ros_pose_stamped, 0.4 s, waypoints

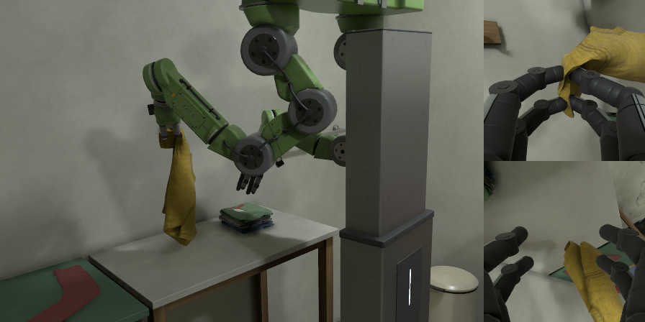R 418 -52 193, 5 52 -85, -79 54 29, 73, tips 18 -45 147, 18 44 147, -18 44 147, -18 -44 147. L 484 200 417, 60 -49 -63, -57 29 -77, 0, tips 19 9 144, 18 -6 143, -18 -3 142, -18 9 146. Base. Camera -606 999 579, 69 -70 -20, -72 -70 -4
right_pose: {position: {x: 0.4182, y: -0.0515, z: 0.1929}, orientation: {x: -0.418, y: 0.866, z: 0.235, w: 0.140}}
right_gripper: {position: 0.0727}
right_thumb: {thumb_x: 0.0184, thumb_y: -0.0448, thumb_z: 0.1467}
right_index: {index_x: 0.0184, index_y: 0.0439, index_z: 0.1467}
right_middle: {middle_x: -0.0184, middle_y: 0.0439, middle_z: 0.1467}
right_ring: {ring_x: -0.0184, ring_y: -0.0439, ring_z: 0.1467}
left_pose: {position: {x: 0.4839, y: 0.1999, z: 0.4167}, orientation: {x: -0.444, y: 0.787, z: -0.400, w: 0.156}}
left_gripper: {position: 0.0000}
left_thumb: {thumb_x: 0.0187, thumb_y: 0.0092, thumb_z: 0.1440}
left_index: {index_x: 0.0184, index_y: -0.0061, index_z: 0.1428}
left_middle: {middle_x: -0.0184, middle_y: -0.0034, middle_z: 0.1415}
left_ring: {ring_x: -0.0184, ring_y: 0.0093, ring_z: 0.1461}
base: {forward: 0.0000, left: 0.0000, turn_left: 0.000}

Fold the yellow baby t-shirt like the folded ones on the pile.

right_pose: {position: {x: 0.4243, y: -0.0466, z: 0.1895}, orientation: {x: -0.440, y: 0.848, z: 0.246, w: 0.164}}
right_gripper: {position: 0.0731}
right_thumb: {thumb_x: 0.0184, thumb_y: -0.0449, thumb_z: 0.1470}
right_index: {index_x: 0.0184, index_y: 0.0441, index_z: 0.1469}
right_middle: {middle_x: -0.0184, middle_y: 0.0441, middle_z: 0.1469}
right_ring: {ring_x: -0.0184, ring_y: -0.0441, ring_z: 0.1469}
left_pose: {position: {x: 0.4842, y: 0.2004, z: 0.4170}, orientation: {x: -0.426, y: 0.795, z: -0.405, w: 0.149}}
left_thumb: {thumb_x: 0.0187, thumb_y: -0.0167, thumb_z: 0.1280}
left_index: {index_x: 0.0184, index_y: 0.0274, index_z: 0.1196}
left_middle: {middle_x: -0.0184, middle_y: 0.0277, middle_z: 0.1197}
left_ring: {ring_x: -0.0184, ring_y: -0.0294, ring_z: 0.1173}
